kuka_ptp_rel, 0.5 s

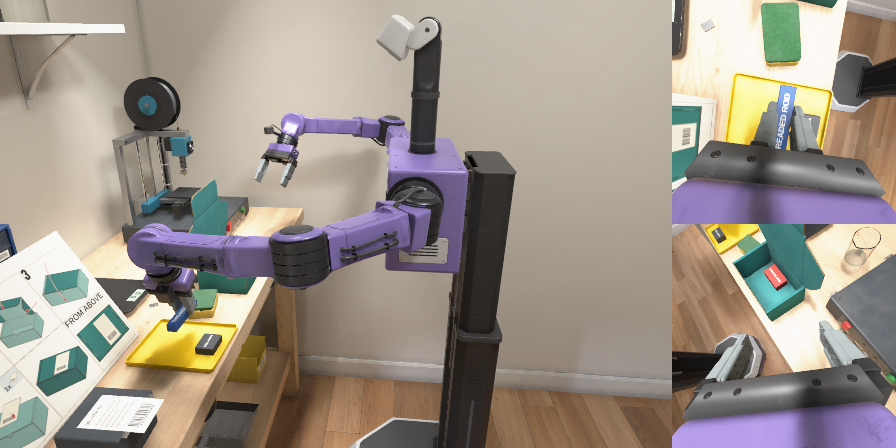R joints 124 82 63 107 104 76 -68, 506 -295 225, 28 60 -75, 91 -42 0, 94. L joints 95 53 77 79 94 86 -98, 577 263 93, -1 -42 -91, -100 3 0, 21. Torso joints 784. Base. Camera 121 1158 670, 11 -92 -37, -99 -12 -1

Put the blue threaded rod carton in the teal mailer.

R: PTP_REL {A1 0.08, A2 0.03, A3 0.04, A4 0.13, A5 -0.08, A6 0.04, A7 0.14}
L: PTP_REL {A1 0.56, A2 -10.03, A3 2.42, A4 8.33, A5 -1.47, A6 -7.47, A7 21.92}
L: GRIP(19.6)
